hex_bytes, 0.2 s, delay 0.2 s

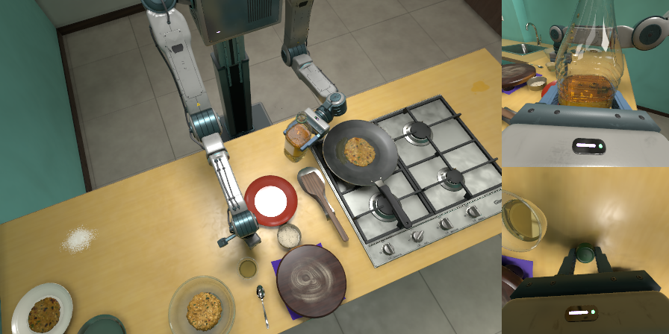R -57 1150 230, 0 100 0, -60 0 80, 35. L 121 993 550, -76 13 -63, -64 0 77, 79. Camera 1167, -4 91 41, 100 4 0

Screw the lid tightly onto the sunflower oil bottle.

8098676A28DF7D86F3FFF82C6BB90C7F37479045F1
